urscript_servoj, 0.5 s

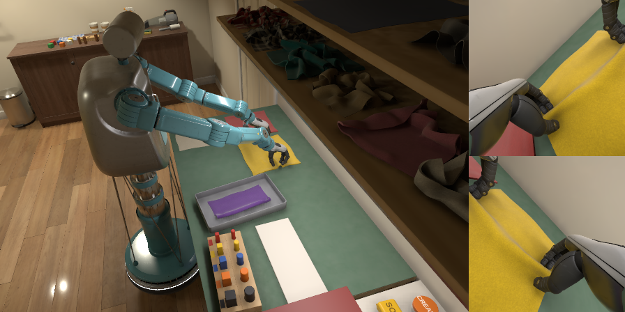R joints 70 12 -103 44 49 -32 57, 634 -139 17, 0 0 -100, 100 7 0, 27, tips 15 23 125, 22 64 125, 4 67 125. L joints 55 -2 -53 33 14 -43 41, 634 78 17, 0 0 -100, -100 2 0, 23, tips 15 -26 125, 21 -63 126, 4 -65 125. Torso joints 367. Base. Camera 117 -1312 1033, 20 77 -60, 95 -29 -6
servoj([1.2152, 0.2164, -1.7946, 0.7624, 0.8562, -0.5639, 1.0022]) # right
rq_move(182) # right
set_thumb([0.015, 0.023, 0.125]) # right
set_index([0.022, 0.064, 0.125]) # right
set_middle([0.004, 0.067, 0.125]) # right
servoj([0.9595, -0.0363, -0.9173, 0.5820, 0.2440, -0.7537, 0.7110]) # left
rq_move(195) # left
set_thumb([0.015, -0.026, 0.125]) # left
set_index([0.021, -0.063, 0.126]) # left
set_middle([0.004, -0.065, 0.125]) # left
set_torso([0.367])
set_base([0.000, 0.000, 0.0000])

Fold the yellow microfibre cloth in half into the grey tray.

servoj([1.2099, 0.2070, -1.7943, 0.7421, 0.8682, -0.5579, 0.9873]) # right
rq_move(230) # right
set_thumb([0.015, 0.033, 0.124]) # right
set_index([0.022, 0.055, 0.125]) # right
set_middle([0.004, 0.058, 0.125]) # right
servoj([0.9601, -0.0407, -0.9173, 0.5696, 0.2470, -0.7505, 0.7076]) # left
rq_move(240) # left
set_thumb([0.015, -0.035, 0.125]) # left
set_index([0.021, -0.053, 0.126]) # left
set_middle([0.004, -0.056, 0.126]) # left
set_base([0.000, 0.000, -0.0002])
